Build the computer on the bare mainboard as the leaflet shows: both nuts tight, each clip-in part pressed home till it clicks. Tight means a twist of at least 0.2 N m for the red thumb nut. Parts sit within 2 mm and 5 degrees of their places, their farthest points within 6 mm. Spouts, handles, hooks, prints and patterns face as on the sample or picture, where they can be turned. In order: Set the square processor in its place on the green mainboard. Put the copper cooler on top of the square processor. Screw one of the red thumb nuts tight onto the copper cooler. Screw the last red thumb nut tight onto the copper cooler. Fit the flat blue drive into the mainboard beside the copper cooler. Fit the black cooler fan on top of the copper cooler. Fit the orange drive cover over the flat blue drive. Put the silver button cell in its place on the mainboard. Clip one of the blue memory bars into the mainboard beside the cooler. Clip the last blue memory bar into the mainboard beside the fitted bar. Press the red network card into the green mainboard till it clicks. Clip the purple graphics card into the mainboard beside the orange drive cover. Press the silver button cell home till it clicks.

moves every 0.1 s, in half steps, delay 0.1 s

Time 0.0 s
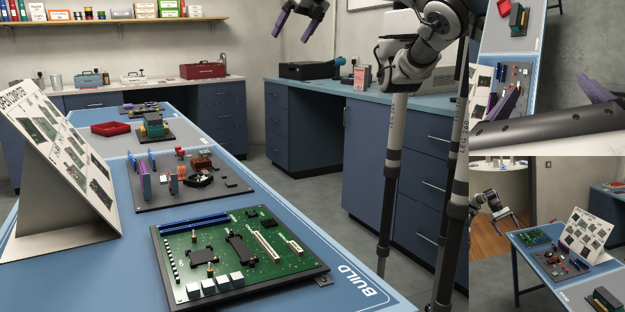C518 R537501525455581537578516560110e604491431

hold
B504502500
B515507500
B529513500
B542519500
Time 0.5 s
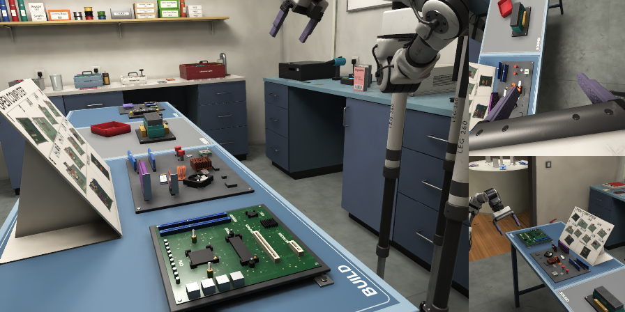C518 R534501523455581537578516560110e602491430

B549522500
B551523500
B548521500
B539518500
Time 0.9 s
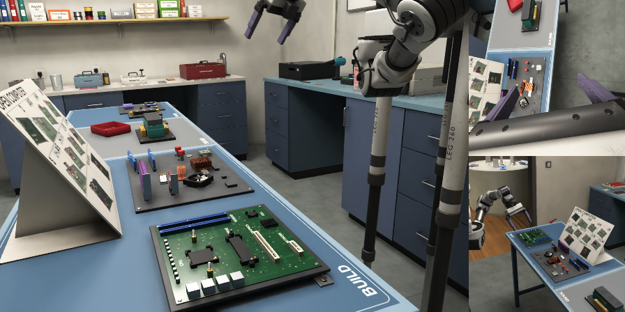C518 R513501506455581537578516560110e580491413

B527512500
B512506500
hold
hold
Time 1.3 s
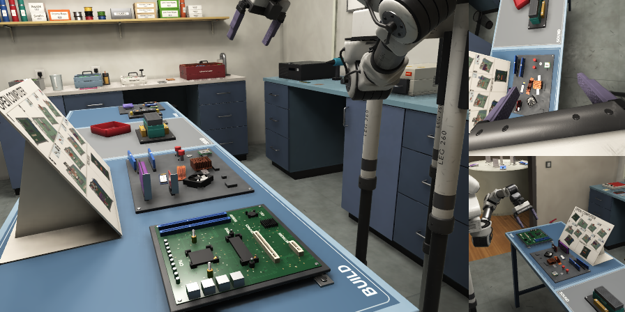C518 R507502501455581537579516560110e574491407

hold
hold
hold
hold
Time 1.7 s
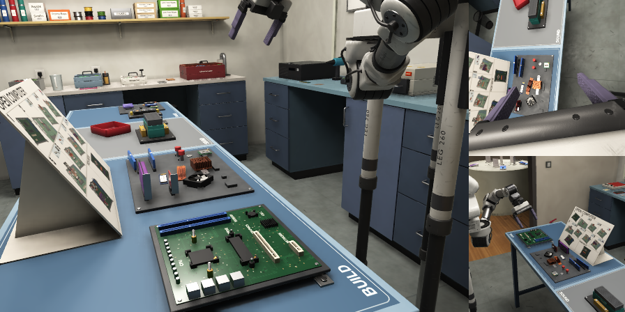C518 R508501501455581537578516560110e574491408

R492514503500494500500
R483530508502484498460
R472552514504474498460e489486509
R460570517504466498460e456502506
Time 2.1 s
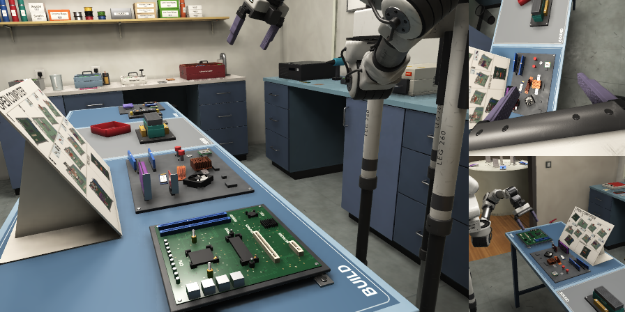C518 R505506503453582534573515566110e575489408

R450588520506456497500e418518508
R444598523506450497460e393528516
R443602527506448499463e382528527
R443604527506448499500e382528539
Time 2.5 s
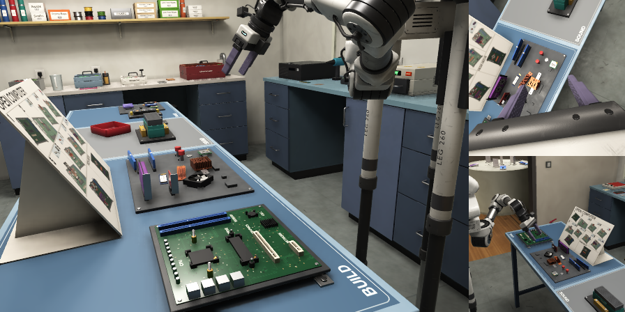C518 R493528508445582518544510589067e553494412

R445604525506448499500e393514550
R445604525506448499500e390526558
R445602525506448501500e393532566
R445604527506448501500e401528575
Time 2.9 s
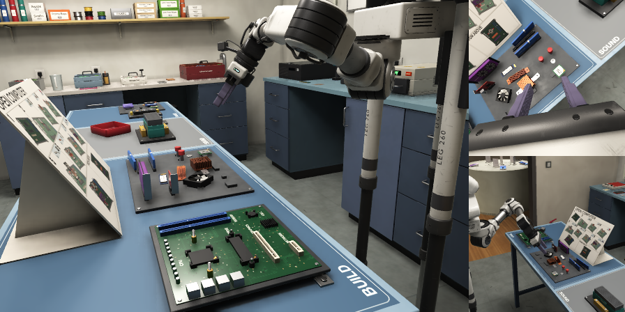C518 R483548513442582502512506599055e535497420

R449602525504448503500e409528578
R452596522504450503500
R458584519504458503500
R468570514502468502500e455524556
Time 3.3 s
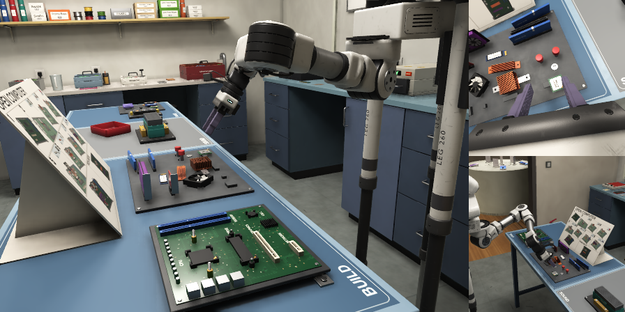C518 R471571519444581483472501596055e513507440

R481552508502480502500e473512540
R491534505500490502500
R496518502
hold
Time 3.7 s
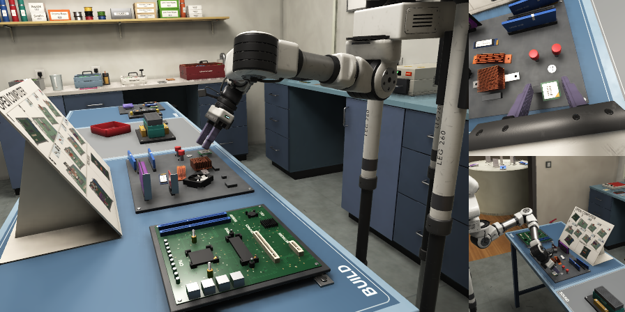C518 R468579520445580477463500593055e509509446

hold
R500500500
R500502500
R502508504
R505512507502502498500
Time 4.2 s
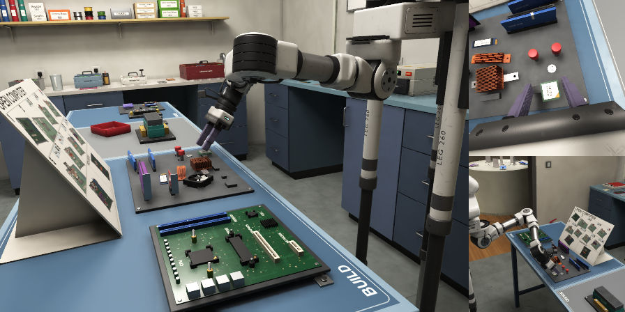C518 R468579520445580478463500593055e508509446

R503516506
R500516500
R500510500
R500504500500500500478
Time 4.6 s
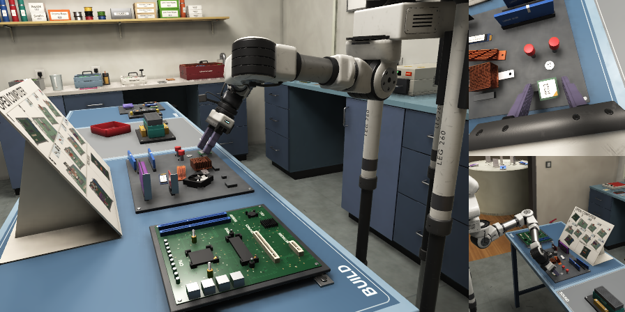C518 R468583521445581479463500593055e508511446

R500502500
hold
hold
hold
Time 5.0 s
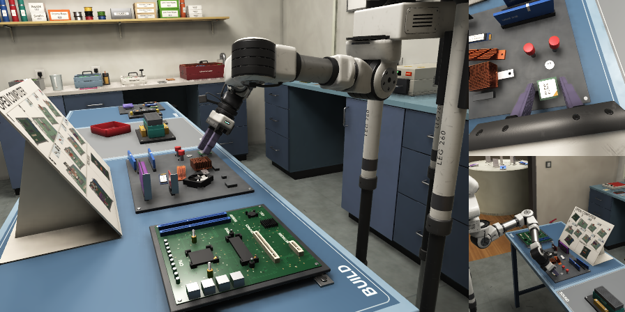C518 R468583521446581478463500593041e508512446

hold
hold
hold
R500498498500500500494
R501482494
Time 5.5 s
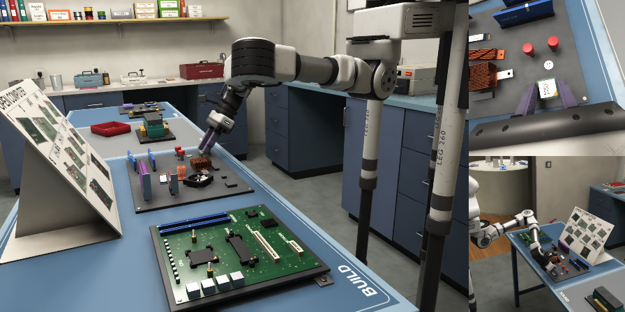C518 R468583521445581479464500593037e507512447

R502464484500504500500
R502460453500514500500
R504466419500526500500
R506476390500534502500
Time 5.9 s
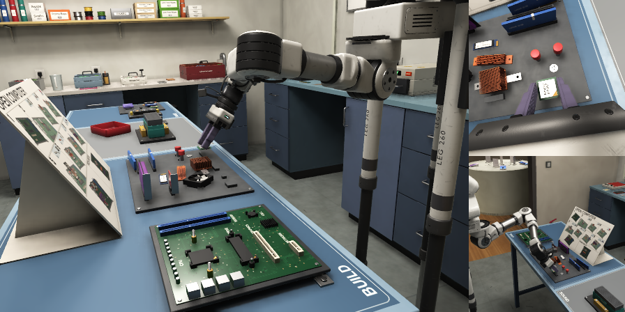C518 R468577516445581481468500595037e512508440

R509486378500538502500
R510494374500540500500e665492384
R510496372500540500500e674492407
R510498370500540500500e673494432
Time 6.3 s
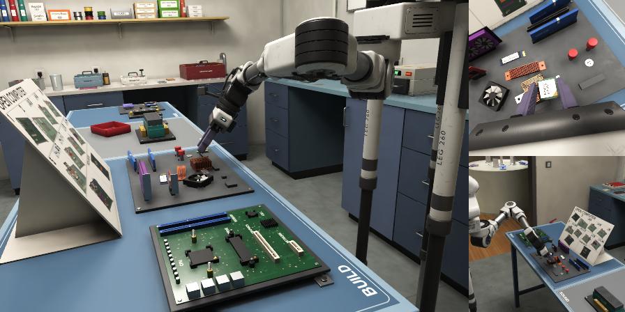C518 R470574492441581497495500600037e542505413

R512498371500540500500e660492457
R511498378500538500500
R510498386500538500500
R510498388500536500500
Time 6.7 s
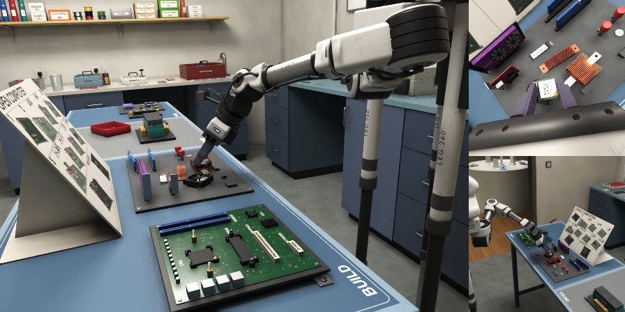C518 R472573465443581515524499597037e576503403

R512500390500536500500e571560485
R514500387498538500500
R515500381498540500500
R515500377500542500500
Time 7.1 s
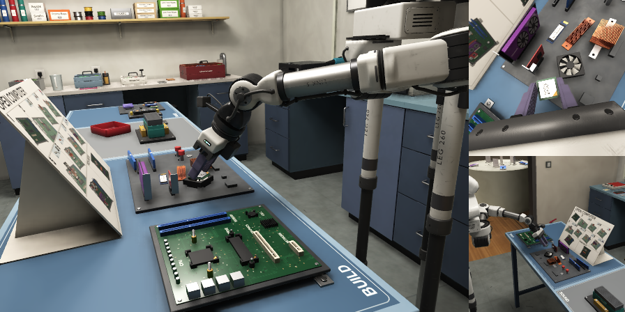C518 R474573440449581530549499587037e591514400

R514500375500542500500
R516500373500542500500
R516500373498542500500
R515500377498540500500
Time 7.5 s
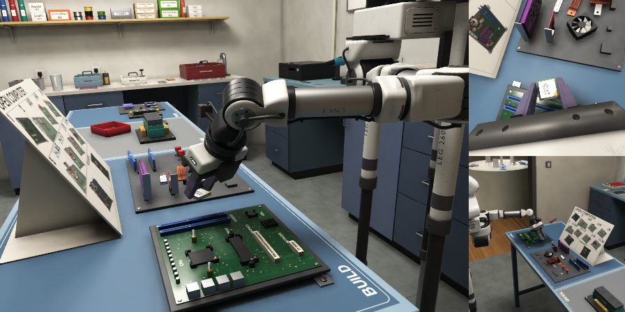C518 R477572412460580544573499569037e590527399

R513500379498540500500
R514506387498536500500
R512516404498532500500
R507524427498524498500
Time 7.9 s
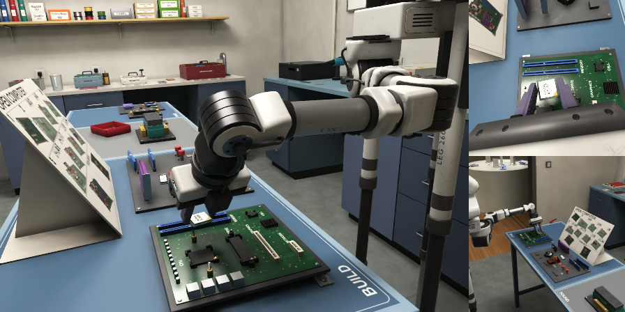C518 R480572386473579555589499545037e574530399

R503532457498514498500
R502530482496508499500
R499516494
hold
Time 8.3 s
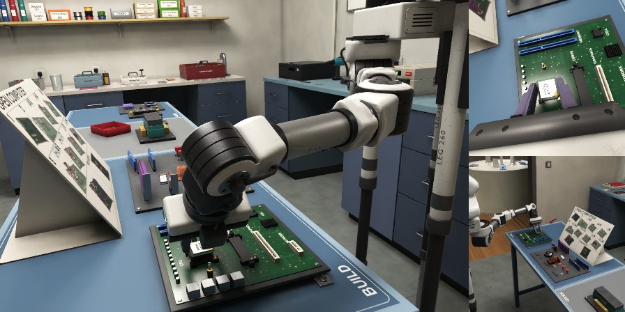C518 R481578375479579557594500534037e560531402

hold
hold
R502500498502500502500
R503502496504500501500
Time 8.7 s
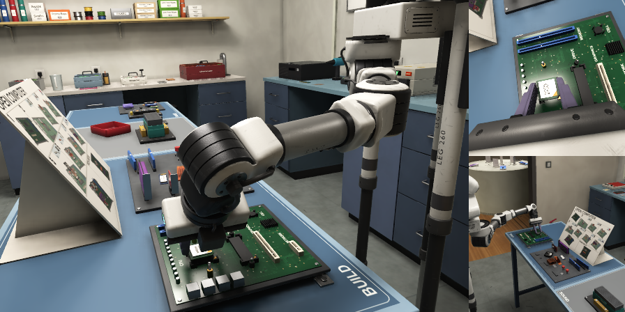C518 R481579375480580557594500534037e560531403

R501506496
R500508498
R500508500
R500506500
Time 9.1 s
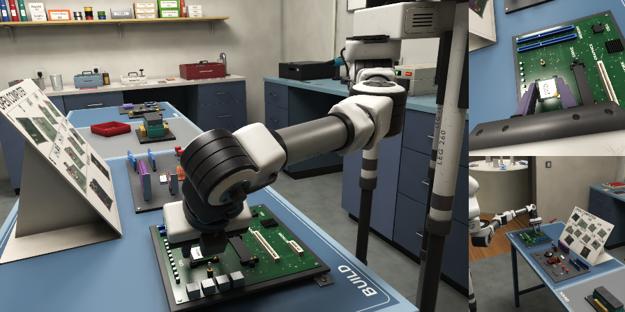C518 R481580374480579558594500534037e559532403

R500504500
hold
hold
R500504500500500500511
hold
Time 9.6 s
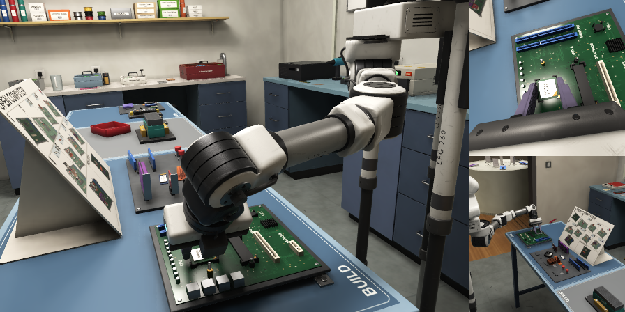C518 R481580374479579558594500534037e559533403

hold
hold
R500490502
R500478502
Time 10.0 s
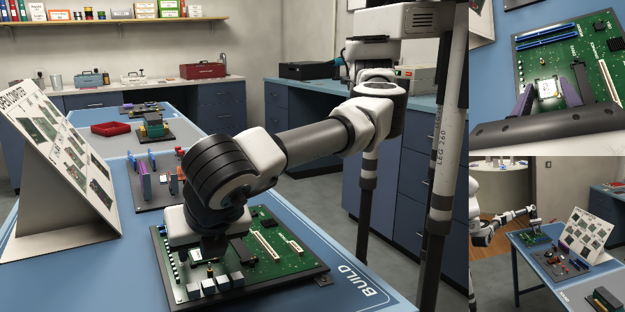C518 R481581374479579558594500534048e559533403

R498466512500494500518
R493460537500484500500
R490466562500474500500
R487480584500466502500
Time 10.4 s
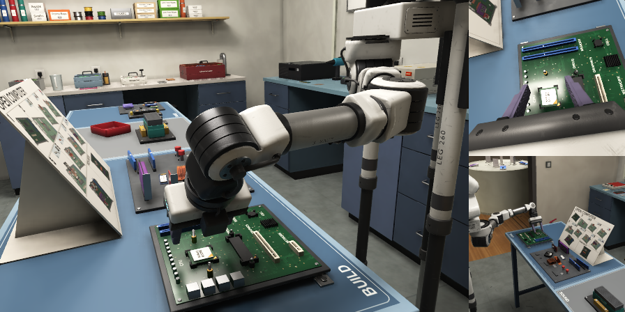C518 R480574380475579556591500541066e566531401

R484492599502460502500e602500491
R482496611502456502500
R481498621502452502500
R482498627502448502500
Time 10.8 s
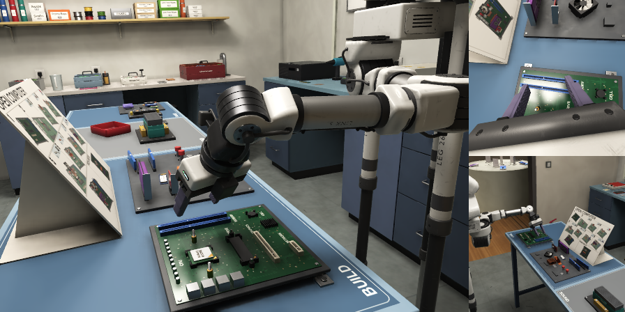C518 R477572402459579546575500566066e587530399

R482498625502448502500
R483500619500452502500
R484500613500454502500
R485500605502458502500
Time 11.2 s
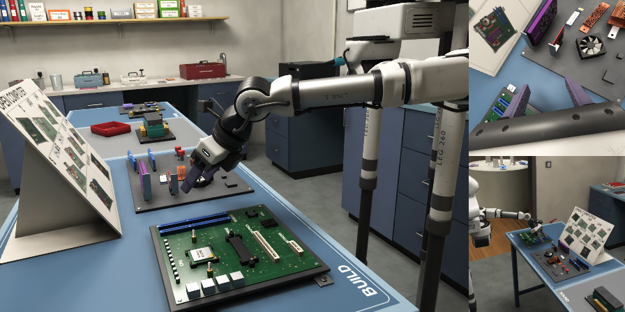C518 R474572431443578525541501591066e595513401

R488500598502462500500e453428512
R490502598502462500500e447498497
R487502604502456502500e428556485
R486500611500452502500e388558494
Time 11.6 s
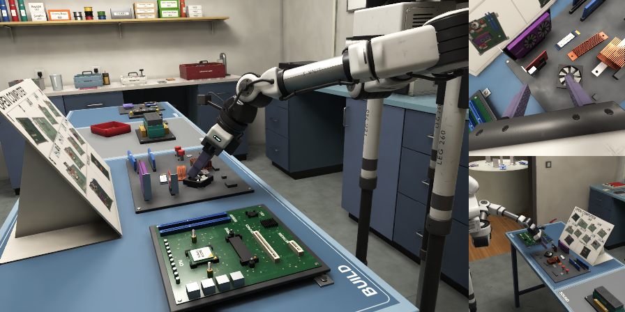C518 R472573450439578511518500598066e588506402

R484498615500450502500e354528512
R487498617500450502500e327508538
R489500606500454502500e331502554
R493504590500462502500e357498563
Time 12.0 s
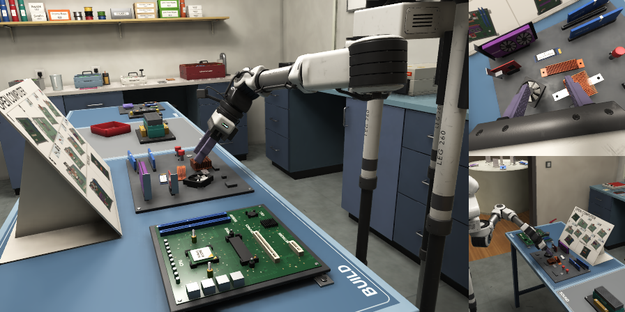C518 R470572475438577488482500598066e558514404

R496512561500474500500
R497518537500484500500
R498514516500492500500
hold
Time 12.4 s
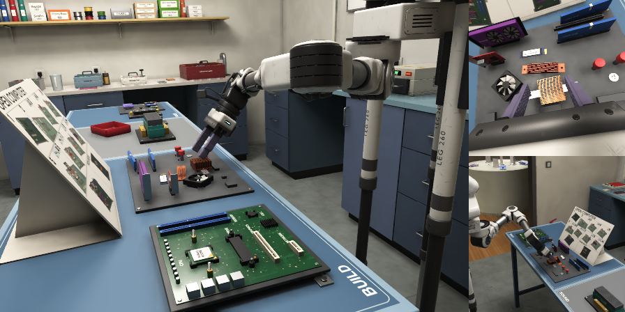C518 R469575487440577478465500594066e535514415

hold
hold
R502512502502500500500
R502524504
R500528502
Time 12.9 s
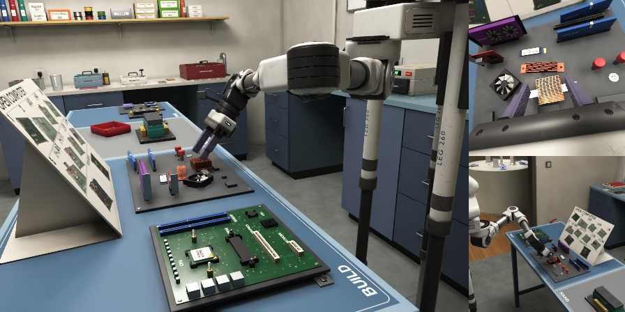C518 R469576487440577477465500594066e534515416

R500526500
R500518500
R500508500500500500477
R500502500
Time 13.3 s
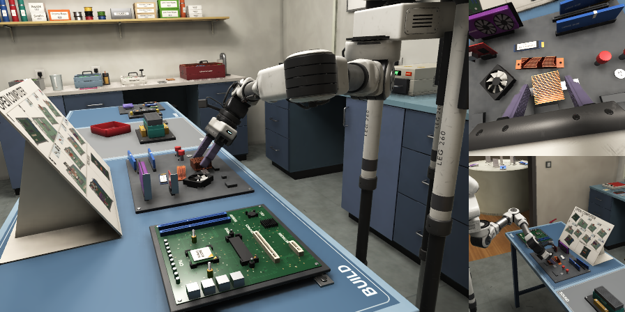C518 R469582488440577478465500594066e533519416

hold
hold
hold
hold
